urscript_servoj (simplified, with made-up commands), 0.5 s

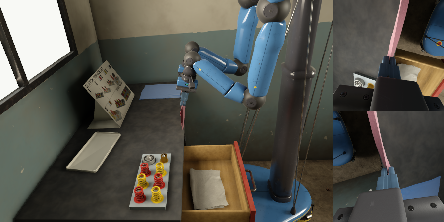R joints -22 0 125 -6 -112 -71, 432 -97 964, 25 0 -97, 97 0 25, 2. L joints -24 1 124 -6 -112 -69, 430 79 963, 24 0 -97, -97 0 -24, 2. Torso joints 725. Base. Camera 364 1228 1545, 12 -87 -48, -99 -8 -9
right: servoj([-0.3867, 0.0082, 2.1804, -0.1026, -1.9564, -1.2357])
right: rq_move(249)
left: servoj([-0.4268, 0.0196, 2.1648, -0.1065, -1.9558, -1.1969])
left: rq_move(249)
set_torso([0.725])
set_base([0.000, 0.000, 0.0000])

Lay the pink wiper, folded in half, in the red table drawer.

right: servoj([-0.3880, 0.0075, 2.1813, -0.1047, -1.9561, -1.2351])
right: rq_move(255)
left: servoj([-0.4266, 0.0184, 2.1665, -0.1071, -1.9549, -1.1974])
left: rq_move(255)
set_base([-0.020, 0.122, -0.0011])
